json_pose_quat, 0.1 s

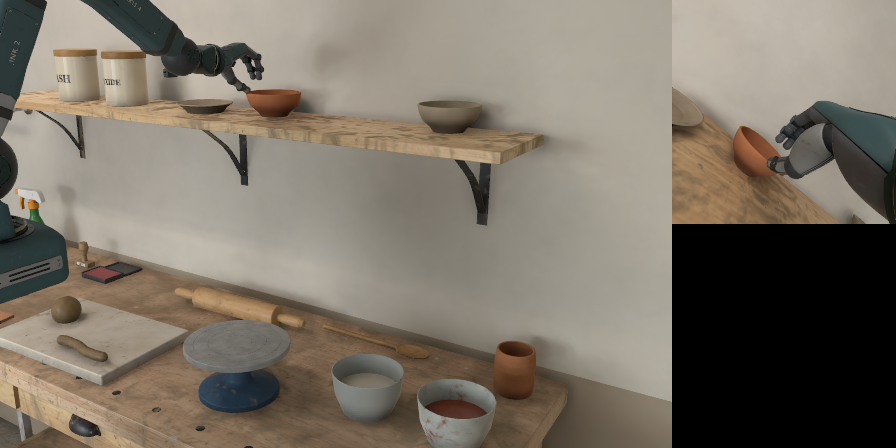R 727 23 1497, 71 1 -71, 71 1 71, 24, tips 15 28 124, 21 67 126, 4 66 125. Camera -507 -1027 1637, 80 53 -28, 55 -83 0
{"arm": {"position": [0.727, 0.023, 1.497], "rotation": [0.270, 0.649, 0.657, 0.272], "gripper": 0.024, "thumb": [0.015, 0.028, 0.124], "index": [0.021, 0.067, 0.126], "middle": [0.004, 0.066, 0.125]}}

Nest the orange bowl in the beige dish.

{"arm": {"position": [0.732, 0.024, 1.489], "rotation": [0.269, 0.649, 0.658, 0.272], "thumb": [0.016, 0.027, 0.125], "index": [0.022, 0.066, 0.126]}}
